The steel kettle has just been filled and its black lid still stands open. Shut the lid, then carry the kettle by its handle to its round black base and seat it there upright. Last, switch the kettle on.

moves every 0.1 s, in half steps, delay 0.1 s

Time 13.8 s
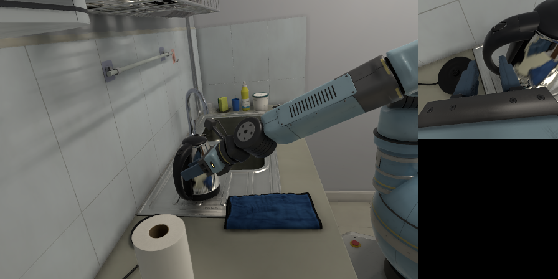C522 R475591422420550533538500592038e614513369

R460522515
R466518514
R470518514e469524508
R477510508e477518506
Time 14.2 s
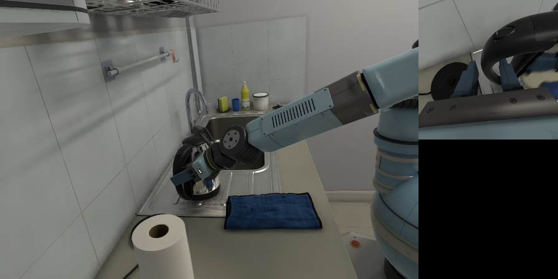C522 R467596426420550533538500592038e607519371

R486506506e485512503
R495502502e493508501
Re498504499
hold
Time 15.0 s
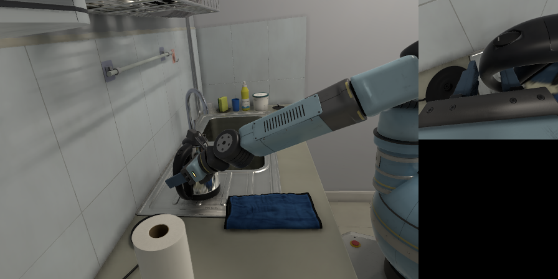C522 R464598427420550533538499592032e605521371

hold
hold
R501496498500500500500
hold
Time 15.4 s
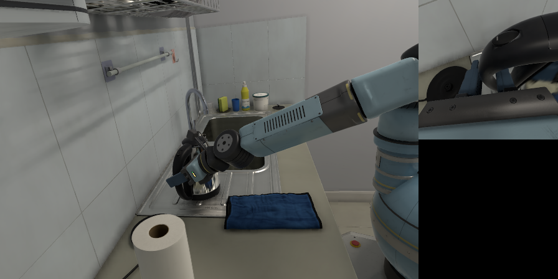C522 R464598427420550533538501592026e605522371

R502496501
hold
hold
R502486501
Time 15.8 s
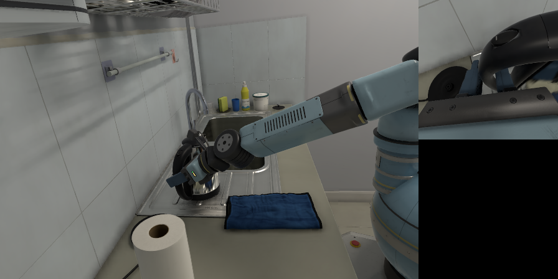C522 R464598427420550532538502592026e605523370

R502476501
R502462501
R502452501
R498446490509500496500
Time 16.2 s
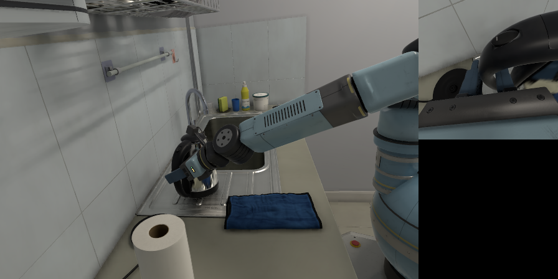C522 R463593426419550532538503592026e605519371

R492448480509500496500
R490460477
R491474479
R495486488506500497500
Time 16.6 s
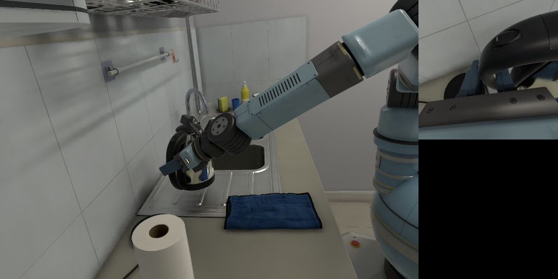C522 R461585422420550533539501592026e603502382

hold
R504494502
hold
hold
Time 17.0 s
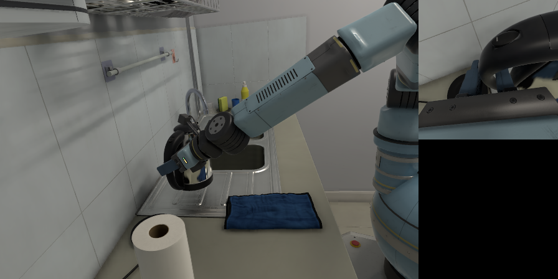C522 R460585421420550533539501592026e602499385

R504494488506492497500
R501494471506484497500
R499496450506474497500
R498494440508468497500e538596427
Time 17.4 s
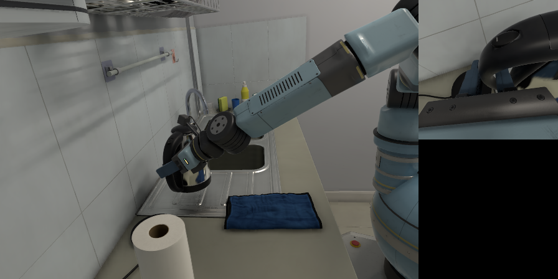C522 R459584415417551523528502596026e606506377

R500494432508464497500e534596434
R501490433508464497500e523570460
R501488433508464497500e513548475
R501490430507464499500e508536484
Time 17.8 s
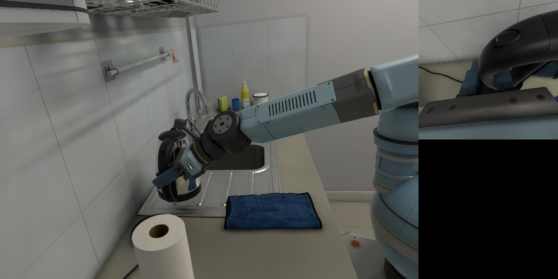C522 R459584402414552503505502600026e610521368

R499492429507464499500e500528491
R501492430507462499500e496522495
R500492432506462501500e492516498
R500490432506464501500
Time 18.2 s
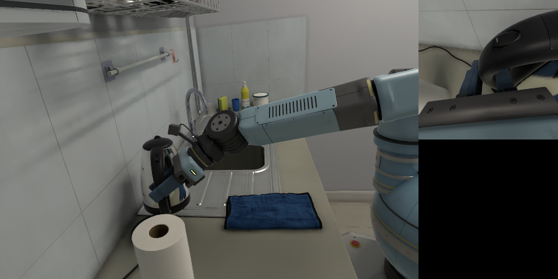C522 R459584385418553477475503597026e610528366

R501494430506464501500
R502498436506466501500e485518503
R501512460505476503500e488530498
R500524482e494534495
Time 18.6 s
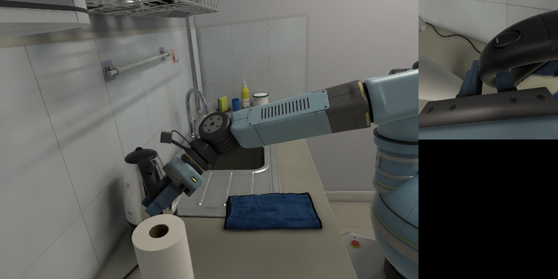C522 R459585372426553460454504589026e607528367

R501526498507498504500e498530495
R502520501e501524494
R503516504507500504500e501522494
R503516504506500505500e503520495
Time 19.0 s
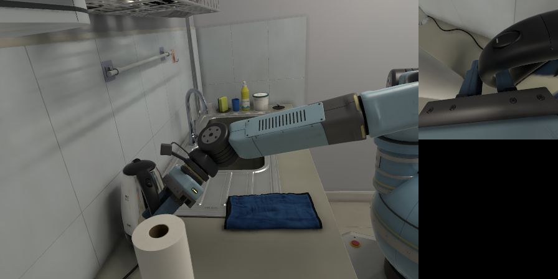C522 R458591371427553458452503588026e606533367

R502516501
R501516503
R502512501
hold
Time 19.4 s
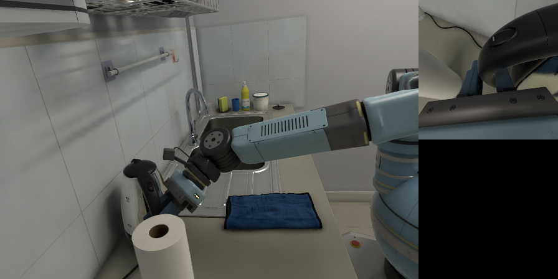C522 R459594371426553459452500588025e606536366

hold
hold
R497500505
R497494505
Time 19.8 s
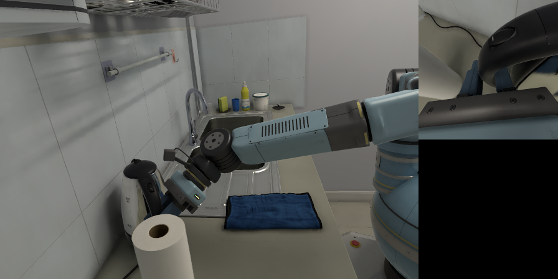C522 R459594370426553459452500588024e606536366

R499484506
R500478504
R501472503
R502474501506500505500
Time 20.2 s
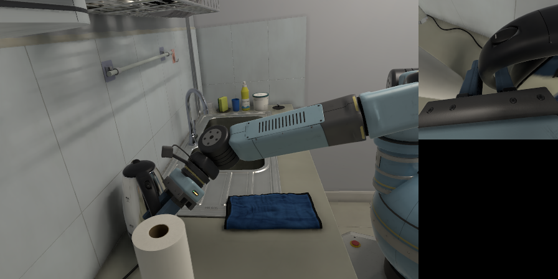C522 R458591371427553457452504588025e605532367

Re508510493
R502490501
hold
R502490501509502505500
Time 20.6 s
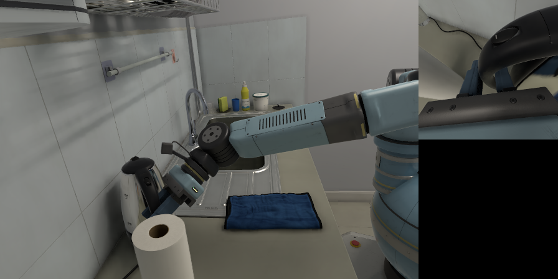C522 R458590371426552457452503587025e606533367

R502492501
hold
R505494503
R511494506
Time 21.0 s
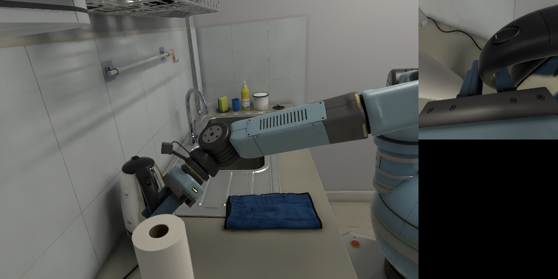C522 R458590371426552458452502588025e606533367

R512498507
R509506505
R504510502
R501510503506500505500e497522496
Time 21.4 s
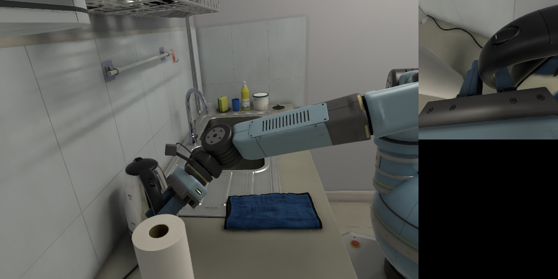C522 R460592372426552458452502588025e607533366

R501508503e497522496
R504508502e500518496
R504502502e502514496
Re499512497
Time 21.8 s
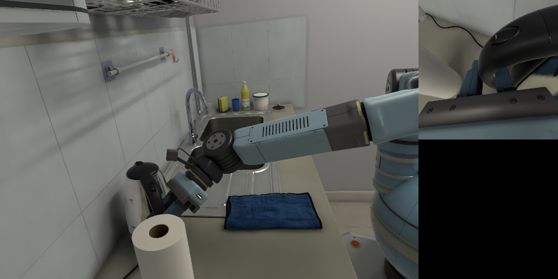C522 R460595372425552458452501588025e607536366

hold
hold
R502492501507500504500
hold
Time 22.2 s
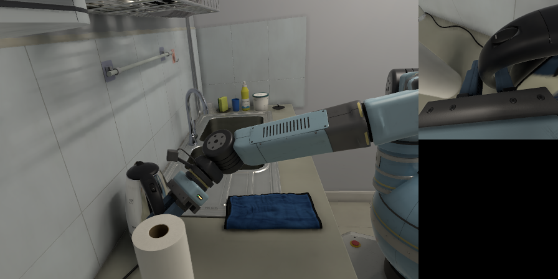C522 R460595372425552458452501588025e607536366

R502492501
hold
hold
hold
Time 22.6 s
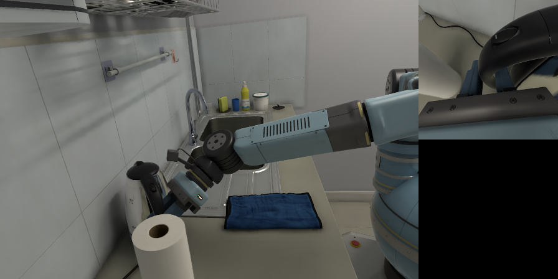C522 R460595371425552458452500588025e607536366

hold
hold
hold
R502498501500500500513
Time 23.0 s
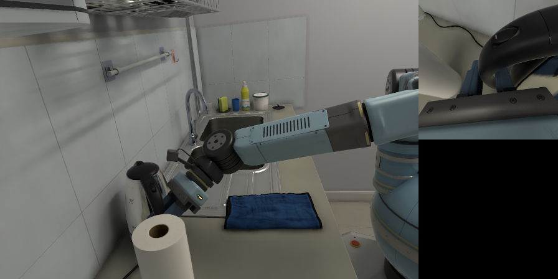C522 R460595371425552459452500588025e607536366

R501502503498500499500
R501504503
R502504501502500501500
hold
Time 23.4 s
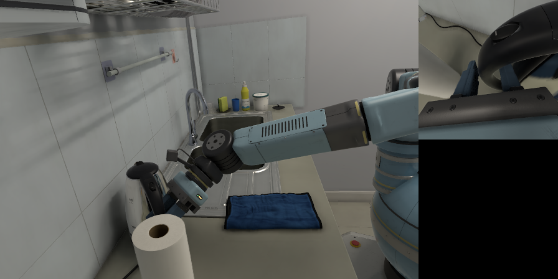C522 R460595372425552458452502588038e606535366

hold
hold
hold
R504496502
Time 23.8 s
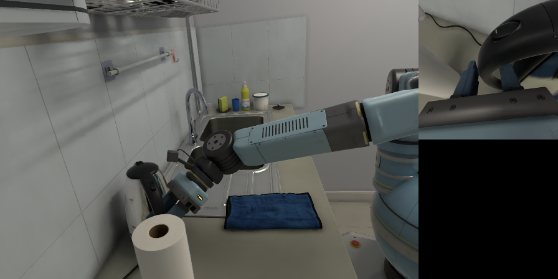C522 R460595372425552458452502588038e606536366

R505494503
R509490505
R517486507
R528478515e523486492
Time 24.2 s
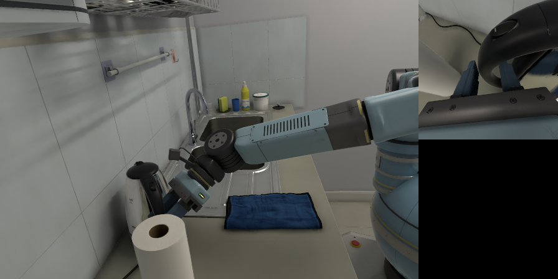C522 R462594373425552458452502588038e608534366

R539472520e530480491
R546468524e534472491
R548466525e536468492
R541470521e528472494
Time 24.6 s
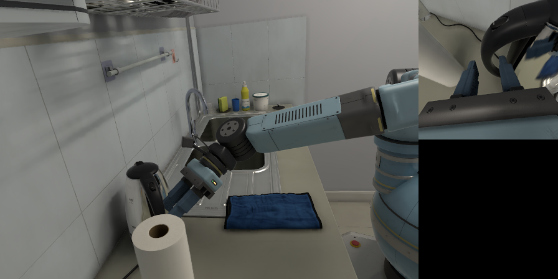C522 R470589377425551458452502588038e613530364

R525480513e518482496
R511490506e507492499
R504494502e503498499
hold
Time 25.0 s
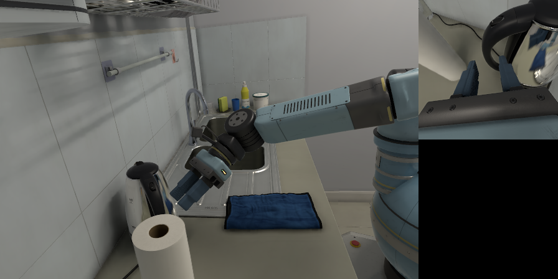C522 R474585380425551458452502588038e617526363

hold
hold
R499488497507502499462
R497476496517504498500
R497460492527506496500e522476498
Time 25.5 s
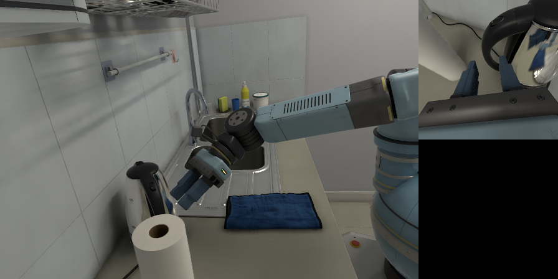C522 R474584380425553460453499588035e619524363

R495452493535508494500e523472499
R496444491537508494500e522474500
R492444494537508494500e517484498
R487450491537508494500e506504497
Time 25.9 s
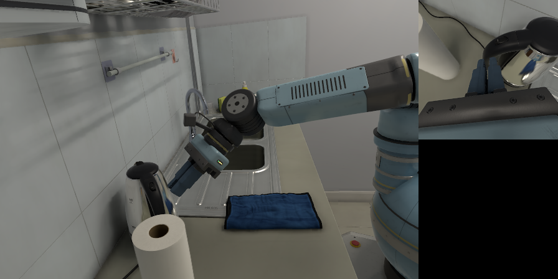C522 R473576378426563476456482588003e622520363

R478456491539508495500e492528494
R462472487539508495500e471554494
R448488486535508494500e451568499
R455508492525506495500
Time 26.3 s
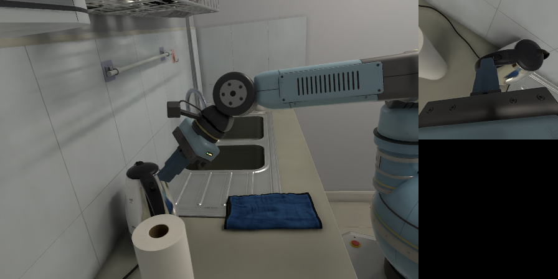C522 R467567376428569501460457581000e618529362

R470520500517504498500
R486526506
R491528509
R494526508
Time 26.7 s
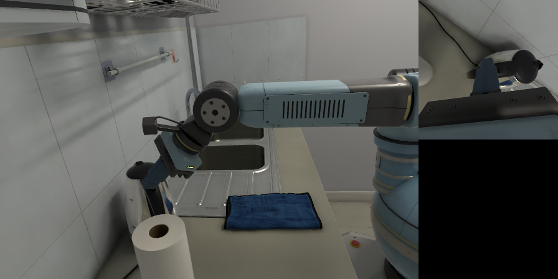C522 R461572376430570511462450577000e613535363

R493526505
R495522506
R495518504
R502494496
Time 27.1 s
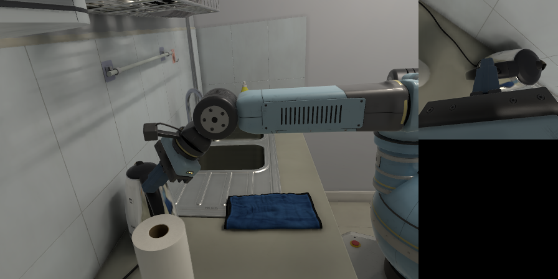C522 R460573376428569510462449577000e613536363

R507472490e504492500
R509466491
hold
hold
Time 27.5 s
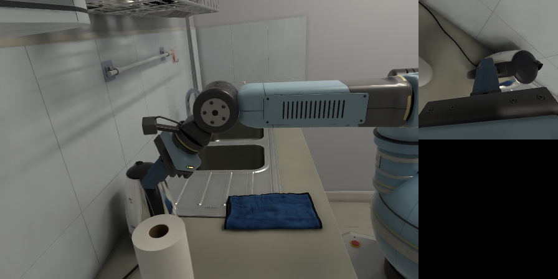C522 R461569375429570510461450577000e613534363

hold
R503484499496502500540
R506472501490502502540
R526466511480504503540
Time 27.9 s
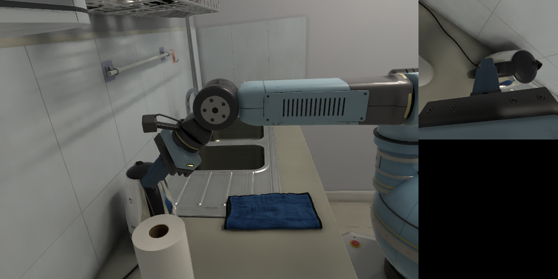C522 R461567375429570509462452579000e614532363

R548470521472506501540
R564476529468508501540e556438496
R566484533470508502540
R570488535470508502540
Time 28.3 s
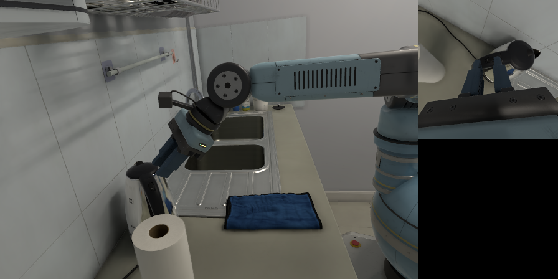C522 R470563379429570500466466587026e622522363

R572486535467508503540e557434507
R570486535467508503540e554440508
R567488535470508502540e548446512
R555490529477506501532
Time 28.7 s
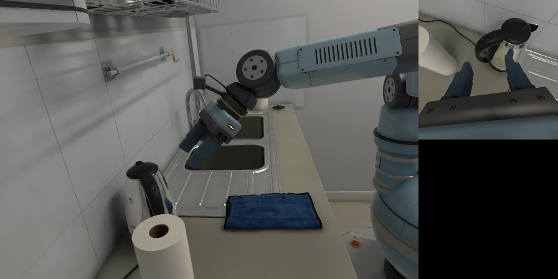C522 R486560387426566486472489595066e636505365

R540492519482504500500
R519494510
R507496504497502501500
hold
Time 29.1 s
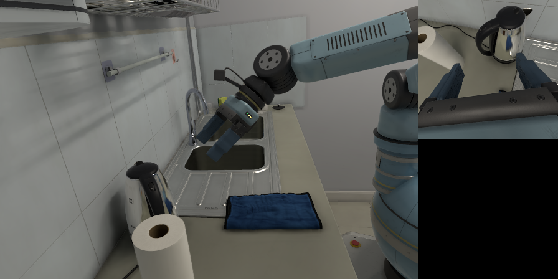C522 R493559391426564481475500597094e640501366

hold
hold
hold
hold
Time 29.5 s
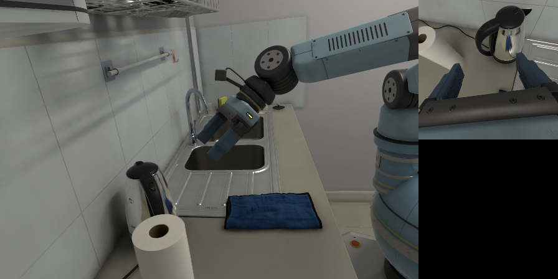C522 R493559391425564481475500597094e640501366

hold
hold
hold
hold
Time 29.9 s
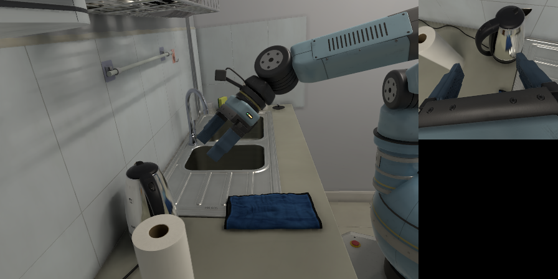C522 R493559391425564481475500597094e640501366

hold
hold
hold
hold
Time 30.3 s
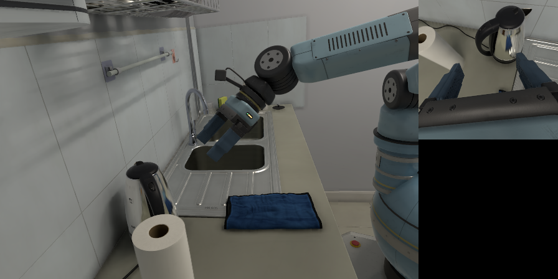C522 R493559391425564481475500597094e640501366

done
